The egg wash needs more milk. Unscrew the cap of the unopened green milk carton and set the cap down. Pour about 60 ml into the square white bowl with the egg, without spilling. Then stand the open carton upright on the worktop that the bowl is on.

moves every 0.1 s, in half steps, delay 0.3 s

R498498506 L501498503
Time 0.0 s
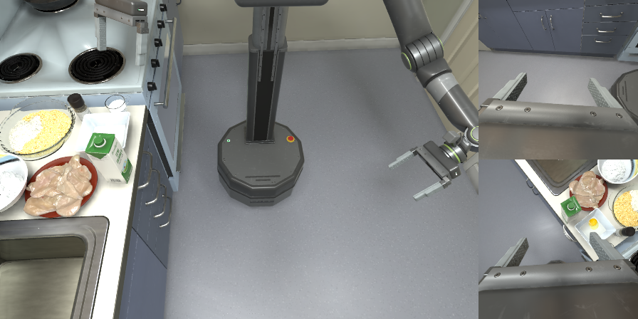C557 R428617398478588458414502550110e395542474 L614690353423557470479523595110e634645439

hold
R497500503 L499498502
R493502501497498501500
R490504498497496503500
R486510496497494503500
R483512495497494503500
R479516493496494505500
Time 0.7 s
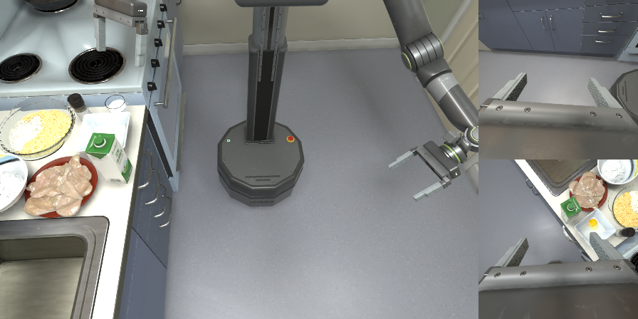C557 R428618398478588458413502550110e394544474 L614690353423557470479523595110e634645439

R475520492495494507500e482544501
R476524490495494507500e477562503
R474528489495494507500e475578507
R470532489494494508500e477588508
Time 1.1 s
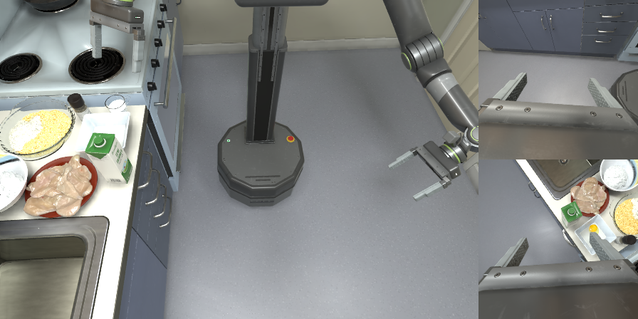C557 R424621395478586455411501545110e390553474 L614690353424557470479523595110e634645439

R468536493493496510500e481598509
R467540495493498510500
R469544496495500511500
R471550496495502511500
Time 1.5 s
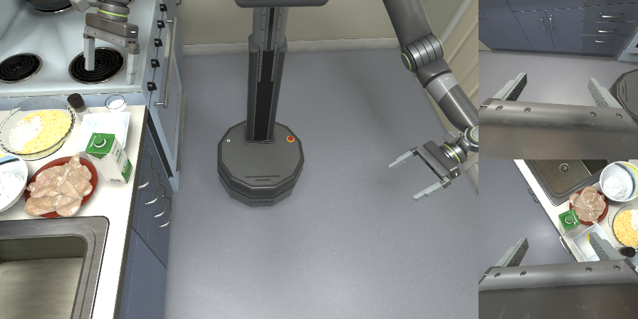C557 R419628392476583450409498541110e386569475 L614690353424557470479523595110e634645439

R474552500495504511500
R478554501496506509500
R482554501494510508500
R487552501492514509500
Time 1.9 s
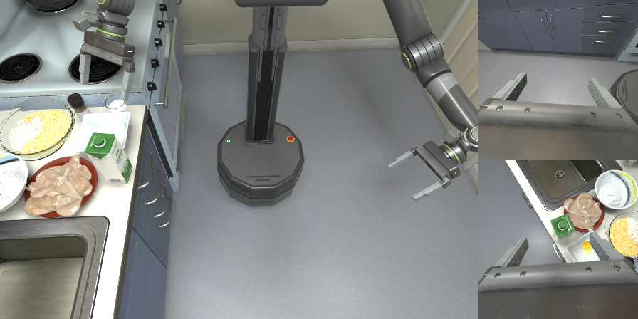C557 R412638389470579447409492541110e385593477 L614690353424557470479523595110e634645439

R490548498490516509500
R495542496489518506500
R502536494487520505500
R506532496484524506500
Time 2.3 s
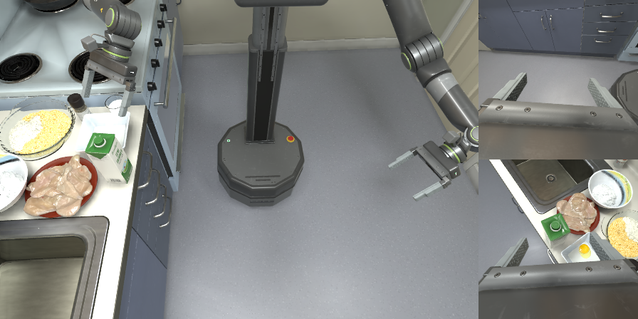C557 R408651389460574446413488548110e391619481 L614690353424557470479523595110e634645439

R510526498482524506500
R513522499483524504500
R517518501485524504500
R520516504487524505500
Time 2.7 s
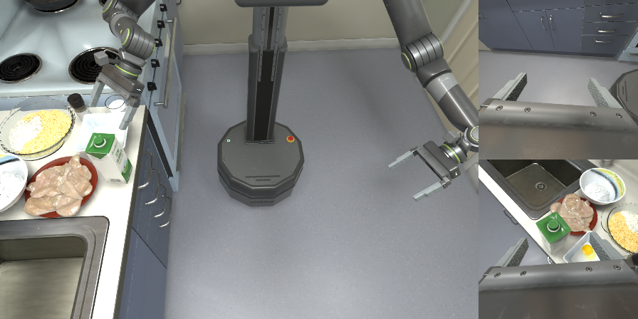C557 R407660387449567447422490562110e406643481 L614690353424557470479523595110e634645439

R521514507490524504500
R523512508490522504500
R523508508492520503500
R521506511495518502500
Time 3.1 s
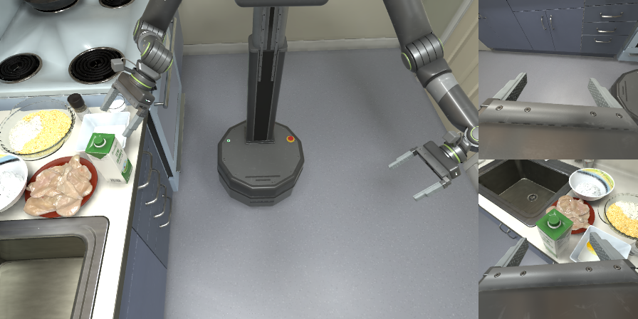C557 R411664387437560450435495576110e425659480 L614690353424557470479523595110e634645439

R521506511495516502500
R519504510497514503500
R518502510497510503500
R514502508497508501500
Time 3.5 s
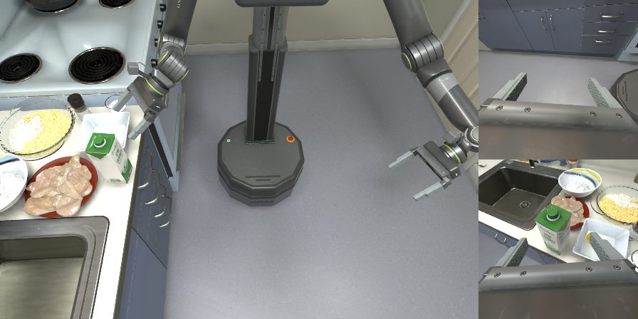C557 R416667389429555457448499585110e442667478 L614690353423557470479523595110e634645439

R508502508500506500500
R504500506500504500500
hold
hold
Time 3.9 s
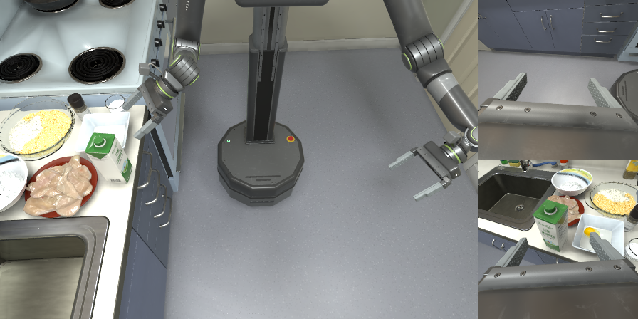C557 R420668390424553462455500589110e453670477 L614690353423557470479523595110e634645439

hold
hold
hold
R497498503
hold
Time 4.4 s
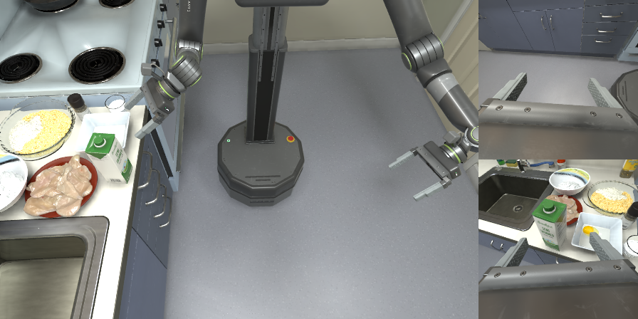C557 R421668391424553464457500590110e454670476 L614690353423557470479523595110e634645439

hold
R498500504
hold
R498502499499502502495 L492496503499502497495
R498508495498508504500 L477490503500504496500
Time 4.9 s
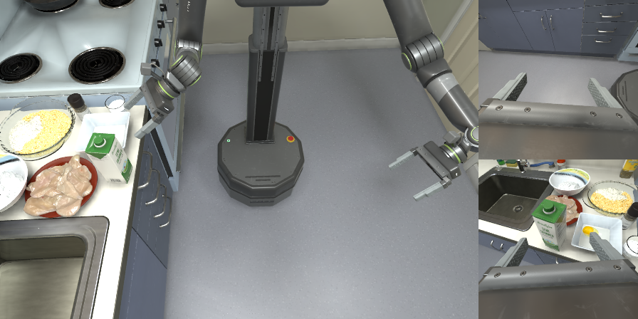C557 R421668391424553464457500590110e454670476 L614690353423557470479523595110e634645439

R497516486498514506500 L458484502499508491500
R496524479498520510495 L437478499500512485495
R495530472499526513500 L420474499500514480500
R495536470496530514495 L409470498498516480495
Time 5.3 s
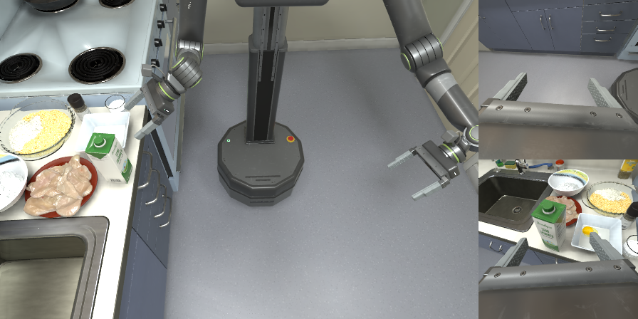C557 R421668390422552465459500591105e455671476 L612690353424558471481523595105e633646439

R496536468496532514500 L405468499498518480500
R498536469498532514500 L405466499499520478495
R494536469498530514500 L407466499499520478500
R487538475497526512500 L407466499499518478495
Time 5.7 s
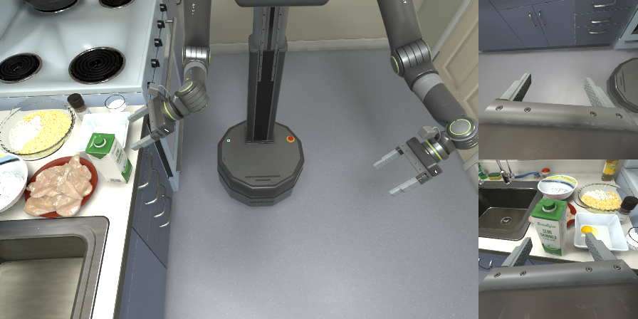C557 R420675384412544481478498597095e462670466 L596684353430568478494526596095e626650438

R472538484496520509500 L409466498499518478500
R455536494498514506500 L413468500498518480495
R441534501499508502500 L426474501499514482500
R432530506 L444480500499510487495
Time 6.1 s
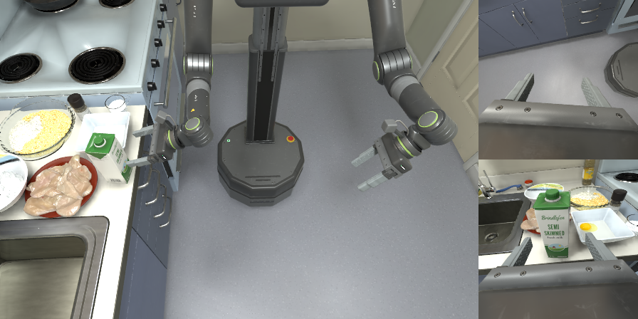C557 R419684377406534501501499600095e465666450 L576678352440579486513526596085e610651431

R433524509 L465486500498512490500
R444518509 L486492503490522493495
R458514506 L499496502479536498500
R470508505500500500500 L504500502471554496495
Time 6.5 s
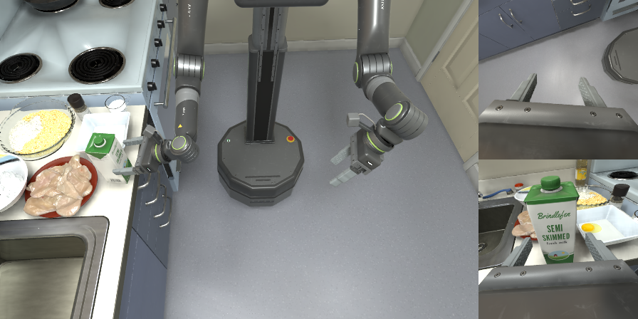C557 R406692376405531508508500600095e457663445 L559672351450586491526524593075e594649425

R483502504500500500495 L505500504463568495500
R495500502 L501498503457578495495
L501498503453582493500
R501498503500500500495 L501498503453584493495
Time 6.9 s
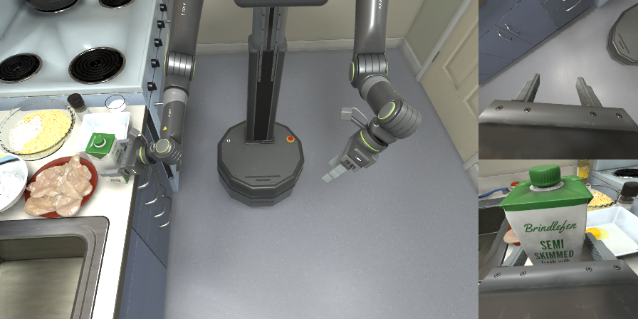C557 R395695377405531508508500600095e451662445 L557671351452587493552535578065e592649424

L503498503454584491500
R501496503500500500495 L503498503454584491495
L501498503453584493500
R503496503500500500495 L501500503455584494495
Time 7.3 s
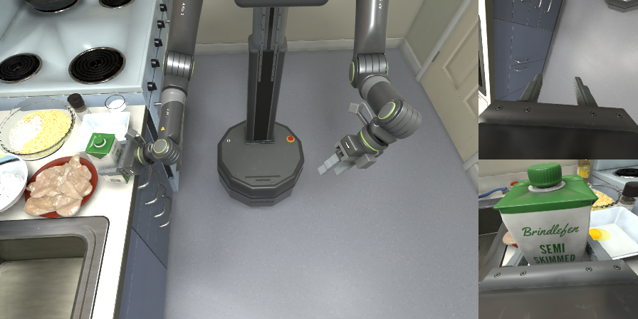C557 R394696377405531508508500600085e450662445 L557671351451587492585549519055e592649424

L503500503455584494500
R502498501499500502495 L503498503453584493500
L501498503453584493500
R503498503500500500495 L501498503453584493500
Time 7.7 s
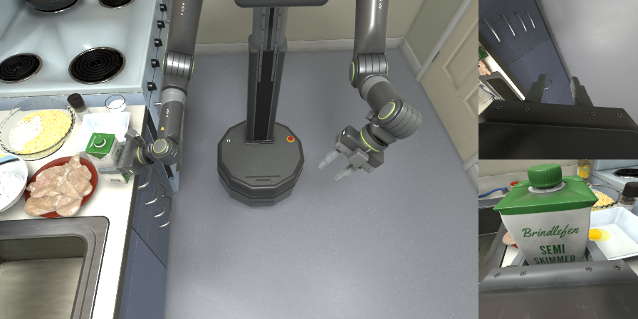C557 R394695377405531508508500600075e450662445 L557671351452587493577538449045e592649424

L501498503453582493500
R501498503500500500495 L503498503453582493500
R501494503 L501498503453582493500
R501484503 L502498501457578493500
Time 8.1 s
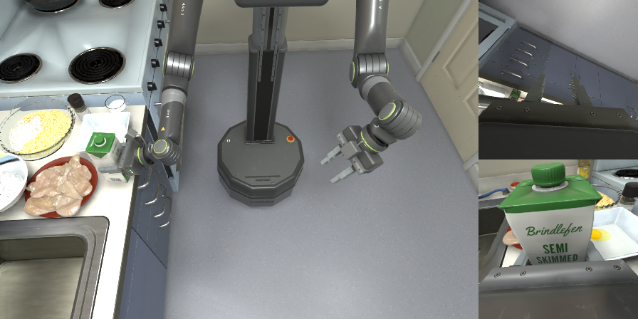C557 R394696377405531508508500600067e450662445 L557671351452587493529508405045e592649424

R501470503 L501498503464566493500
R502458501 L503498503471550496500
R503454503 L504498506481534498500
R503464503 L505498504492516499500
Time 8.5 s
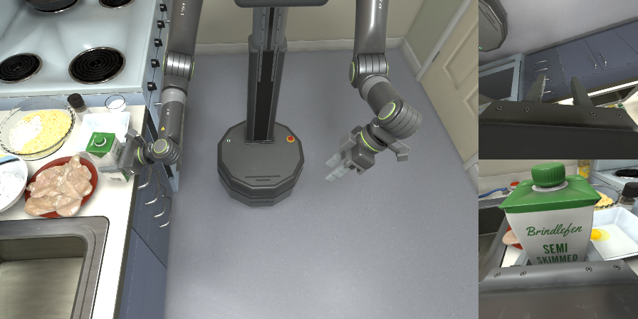C557 R394695377405531508508500600067e450662445 L557671351452587493469475408045e592649424

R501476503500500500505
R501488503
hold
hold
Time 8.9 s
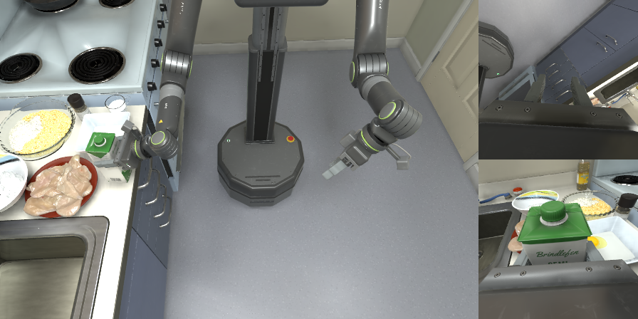C557 R395687377405531508508500600069e448662446 L557671351452587493445463425045e592649424

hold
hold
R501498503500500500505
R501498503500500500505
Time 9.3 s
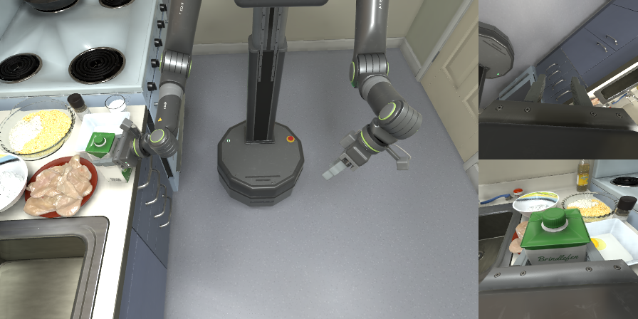C557 R394685377405531508508500600069e448662447 L557671351452587493445464425045e592648424

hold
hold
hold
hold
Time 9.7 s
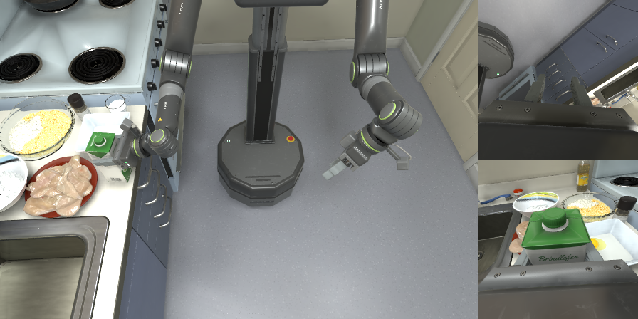C557 R394685377405531508508500600067e448662446 L557671351452587493445464425045e592648424

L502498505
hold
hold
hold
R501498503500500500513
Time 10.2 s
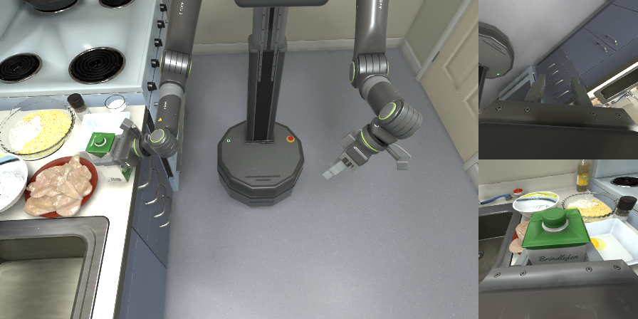C557 R394685377405531508508500600066e448662446 L557671351452587493445464425045e592649424

hold
hold
hold
R501500503
R504510502
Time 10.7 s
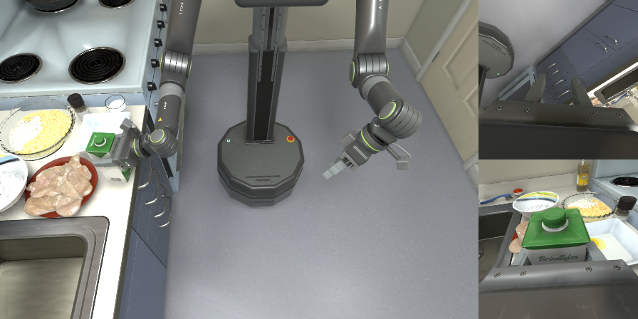C557 R394686377405531508508500600079e448662446 L557671351452587493445464425045e592649424

R504522502
R502532501
R501534503 L501498503
R501528503
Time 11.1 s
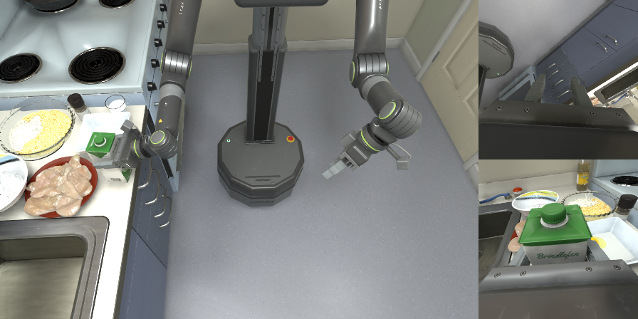C557 R394688377405531508508500600079e448662446 L557671351452587493445464425045e592649424

R503520503
R503508503
hold
R501496503500500500495
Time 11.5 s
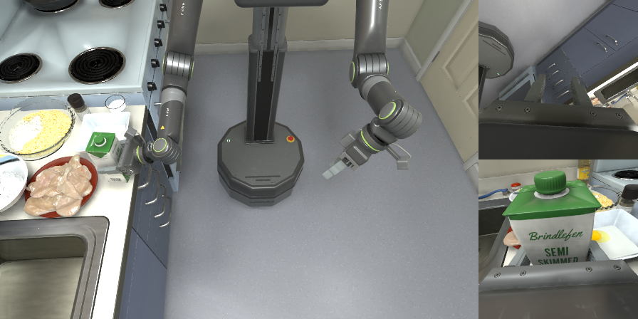C557 R394695377405531508508500600079e450662445 L557671351452587493445464425045e592649424

hold
R501498503
hold
R501498503500500500495
hold
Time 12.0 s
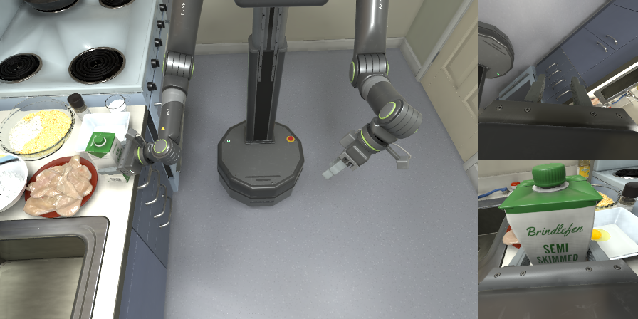C557 R394695377405531508508500600079e450662445 L557671351452587493445464425045e592649424

R501496503498500499495
hold
R502496501500500500495
R504488502
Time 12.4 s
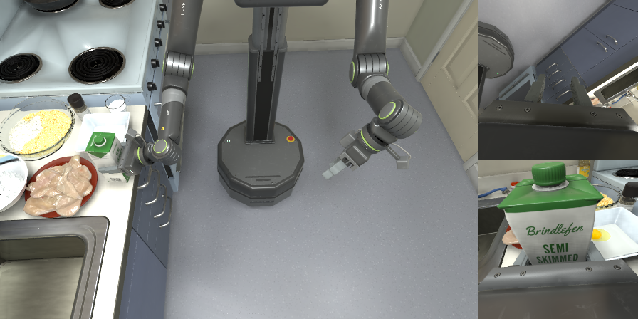C557 R394696377405531508508500600068e450662445 L557671351452587493445464425045e592649424

R503478503
R501464503
R501452503
R503454503
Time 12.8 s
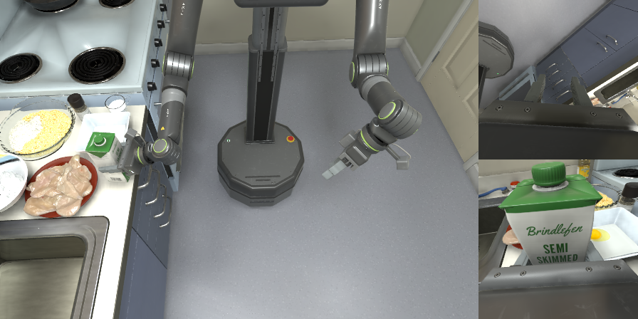C557 R395695377405532508508499600067e450662445 L557671351452587493445464425045e592649424

R504466502
R502480501
R502488501
hold
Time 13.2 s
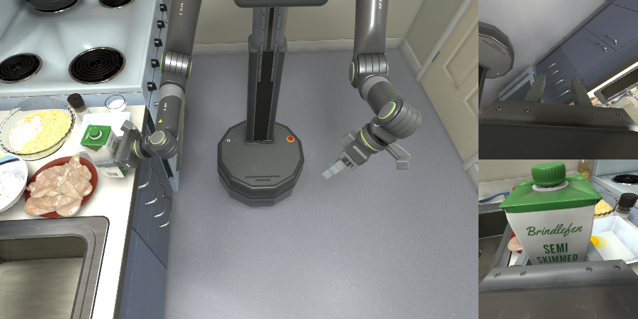C557 R394687377405532508508500600067e448662447 L557671351452587493445464425045e592649424

hold
hold
hold
L503498503
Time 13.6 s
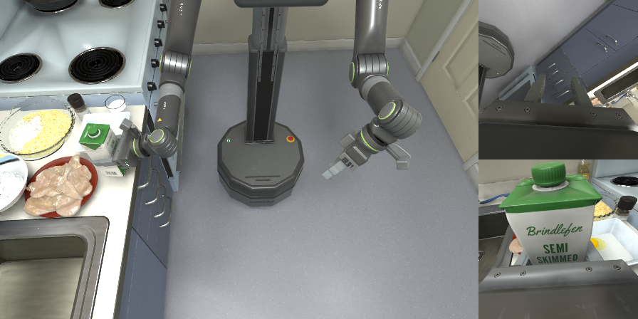C557 R394686377405531508508500600067e448662446 L557671351452587493445464425045e592649424

R507494503
hold
R506494502499500502500
hold
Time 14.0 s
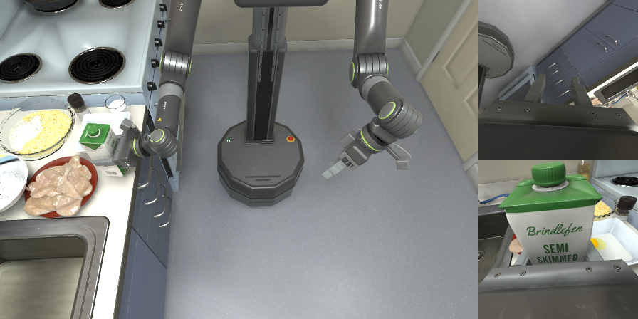C557 R394686377405531508508500600067e448662447 L557671351452587493445464425045e592649424

R501494503
R502494501
R505494493497494501500
R508492482497488503500
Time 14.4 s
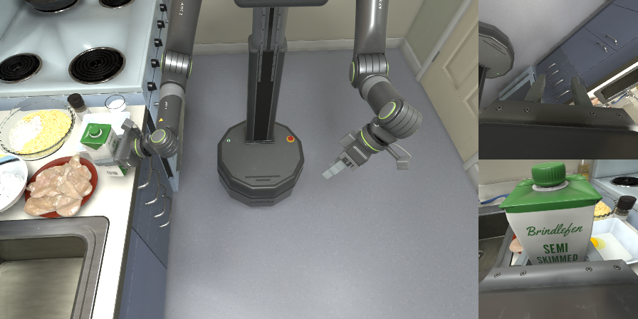C557 R395685377405531508508500600067e448662447 L557671351452587493445464425045e592649424

R513492471496484505500
R517492460495478507500
R522492448493472506500
R527490442492468508500
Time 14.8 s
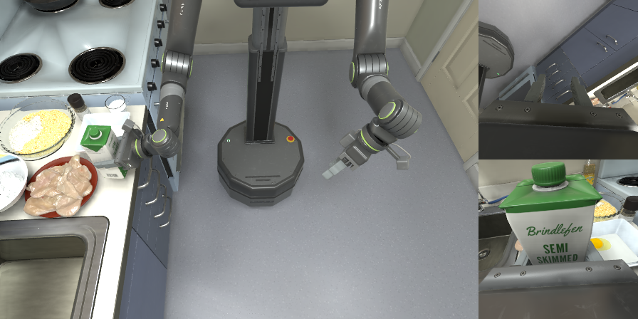C557 R396685374404530501502502600067e449662447 L557671351452587493445464425045e592649424

R532488440492466508500
R538490442492464508500
R542490442492464508500
R546490443494464508500
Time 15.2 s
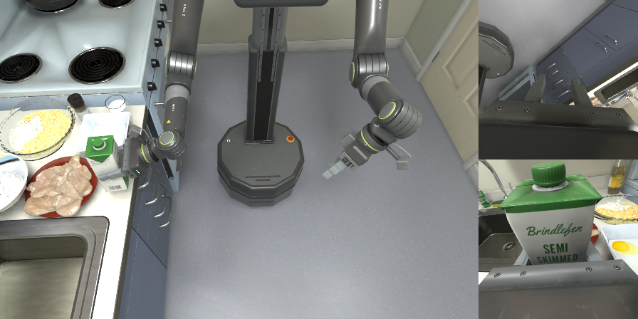C557 R400684361405524479480506598067e452663446 L557671351452587493445464425045e592649424

R552488444495464507500
R557490448496464505500
R561490450495464507500
R563490453495464507500
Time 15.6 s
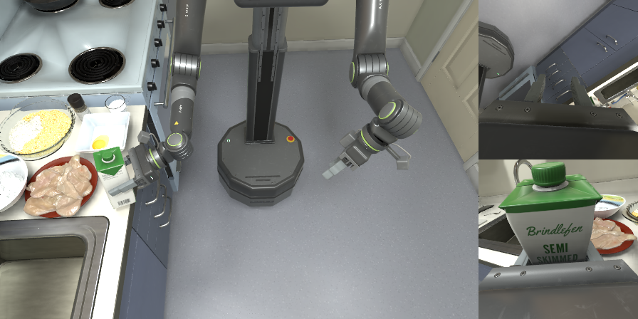C557 R409683348413518454454508589067e456664447 L557671351452587493445464425045e592649424

R568492457498464506500
R571494461498464506500
R575496462498464506500
R580496467498464504500
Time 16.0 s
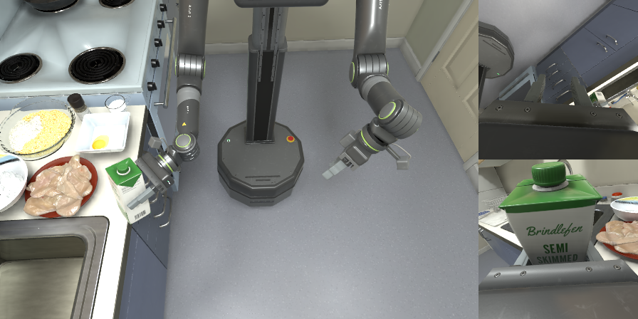C557 R422682336428513431432508573067e459665447 L557671351452587493445464425045e592649424

R582496472500464504500
R582498476500464504500
R585500480500464504500
R587502485500462504500 L501498503498500499500
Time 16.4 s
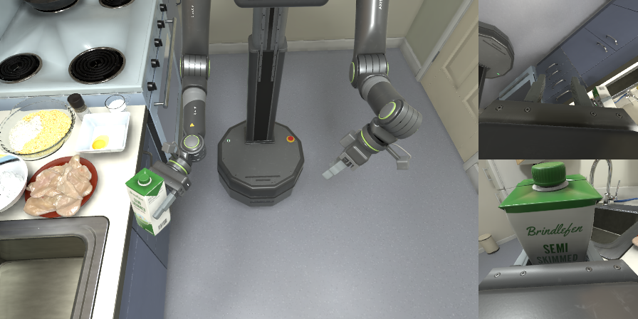C557 R438682328449510415415506552067e463665448 L557671351452587493445464425045e592649424

R589502490501462503500 L498496504499504497500
R589504495503464503500 L494492504499506493500
R590504497502464505500 L490490502498510488500
R588506503503464503500 L484488502498514484500
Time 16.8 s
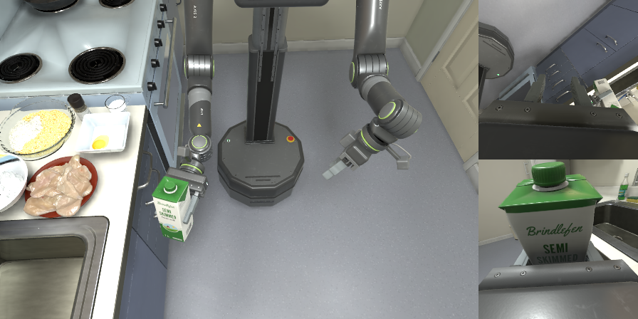C557 R457684323474509404404503526067e466666449 L557671351452588493445464425045e592649424

R590508508506464502500 L474486500498516480500
R590510514505464504500 L465484500499518476500
R588510518505464504500 L456482501499520476500
R586510523507464503500 L450482500497520477500
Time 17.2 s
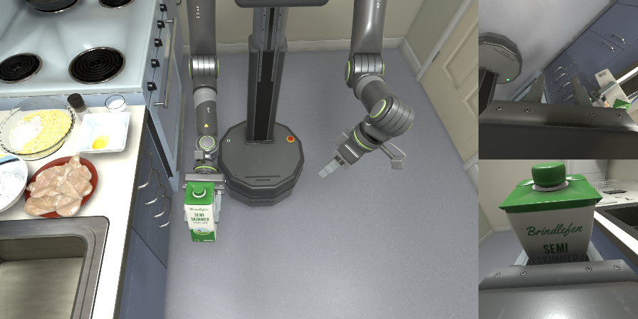C557 R476687322501512401400500499067e470666449 L554669351461592496435469431045e588647422

R586510528507464503500 L444482500497520477500
R585512534507464503500 L437482499499518478500
R582512537507466503500 L435484499499518478500
R580512541507466503500 L437484499498516480500
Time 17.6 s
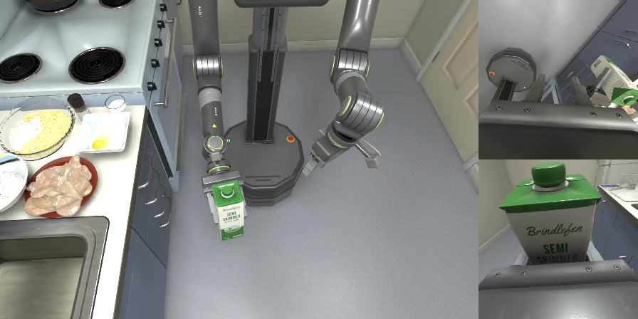C557 R495691326527517405404497472067e473667450 L544666350478597499421481442045e574641418

R577514544508466501500 L444486500498512484500
R572514546510466502500 L454488500498510488500
R563512542509470504500 L467492501499508491500
R552508537507476503500 L478494501498506495500
